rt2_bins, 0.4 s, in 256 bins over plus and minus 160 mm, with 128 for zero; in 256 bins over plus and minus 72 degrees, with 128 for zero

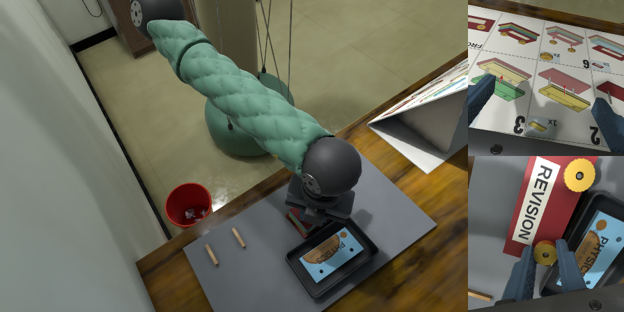R 886 -345 66, 0 0 -100, 79 61 0, 24. L 806 194 246, 0 0 -100, 0 100 0, 110. Base. Camera 1020 -542 654, -51 20 -84, 50 86 -10

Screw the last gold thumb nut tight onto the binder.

0 128 128 128 128 128 106 219 128 128 128 128 128 128 0 128 128 128
